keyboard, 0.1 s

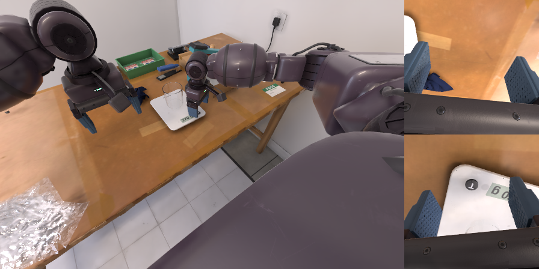R -14 446 501, 0 100 1, -43 1 -90, 84. L -204 267 271, 0 100 0, -81 0 -59, 94. Camera 502, 0 78 62, 100 0 0

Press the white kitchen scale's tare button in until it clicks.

R> f2 x33
